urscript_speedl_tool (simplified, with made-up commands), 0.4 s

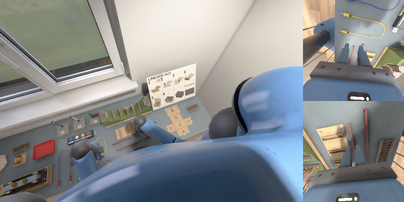R -66 869 225, 0 100 0, 37 0 -93, 14. L -307 766 61, 0 100 0, -38 0 92, 28. Base. Camera 919, 0 87 49, 100 0 0

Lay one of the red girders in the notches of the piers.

right: speedl(in_tool([-0.024, 0.002, 0.069, 0.00, 0.00, 0.02]), a=5)
right: rq_move(216)
left: speedl(in_tool([0.000, 0.000, 0.000, 0.00, 0.00, 0.00]), a=5)
left: rq_move(178)
set_base([0.000, 0.000, 0.000])
